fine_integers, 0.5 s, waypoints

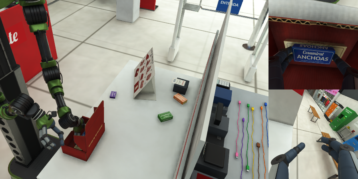R 583 -334 411, 80 -46 -39, -17 -79 59, 43, tips 0 -31 145, 12 30 147, -12 29 147. L 494 -25 40, 21 0 -98, -4 100 -1, 103, tips 0 60 146, 12 -60 147, -12 -60 148. Base. Camera 1084 -783 1261, -25 72 -65, 93 37 6
58305,-33400,41126,21933,1859,11911,4347,0,-3101,14549,1152,2963,14682,-1151,2948,14667,49392,-2503,4003,-582,29337,-16,10269,0,5951,14567,1152,-6013,14715,-1151,-6042,14751,0,0,0

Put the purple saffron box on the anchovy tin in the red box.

58293,-33353,41154,21929,1859,11912,4411,0,-3064,14505,1151,3055,14669,-1152,2977,14673,49370,-2505,4046,-580,29339,8,12203,0,6976,14569,1151,-6873,14702,-1152,-6902,14739,2,-17,0
